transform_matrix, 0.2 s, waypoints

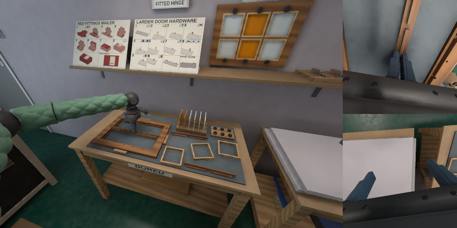R 484 -560 286, 0 0 -100, 0 100 0, 110. L 760 315 41, -16 2 -99, -97 16 16, 5. Base. Head 6 32. Camera 147 7 572, 84 9 -54, 10 -99 0
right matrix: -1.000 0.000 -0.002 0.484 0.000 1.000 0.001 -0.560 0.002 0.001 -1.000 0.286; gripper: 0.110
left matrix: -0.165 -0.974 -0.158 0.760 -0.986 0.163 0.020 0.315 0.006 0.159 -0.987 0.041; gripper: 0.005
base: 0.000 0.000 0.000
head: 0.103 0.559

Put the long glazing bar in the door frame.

left matrix: -0.165 -0.985 -0.042 0.758 -0.986 0.165 -0.002 0.315 0.009 0.041 -0.999 0.036; gripper: 0.000
